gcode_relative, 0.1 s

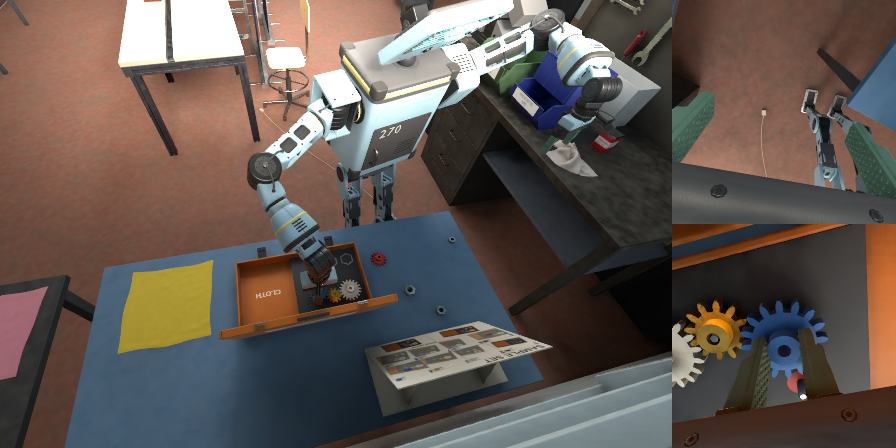R 421 -515 57, 0 -1 -100, -26 -96 1, 25. L 440 406 378, 0 0 -100, 0 -100 0, 110. Base. Camera 790 -706 1041, -49 32 -81, 48 88 5

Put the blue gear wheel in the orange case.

T1 G91 G1 X0.2 Y-0.2 Z-2.7 A0.0 B0.0 C0.0 S14.9
